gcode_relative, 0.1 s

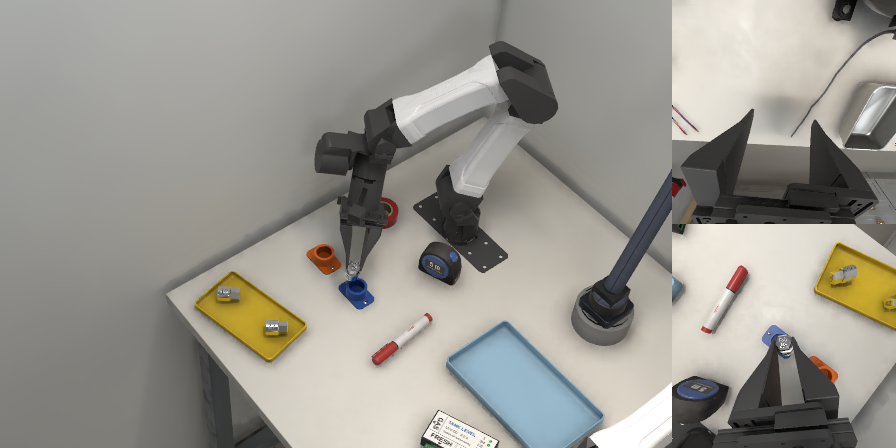R 306 -308 82, 42 32 -85, 74 -67 11, 21. L 398 300 125, 0 4 -100, 9 100 4, 75. Camera 1090 588 1591, -41 -50 -76, -79 61 3

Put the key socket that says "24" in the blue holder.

T1 G91 G1 X-2.4 Y0.8 Z-0.9 A2.7 B-0.4 C-1.9 S10.8
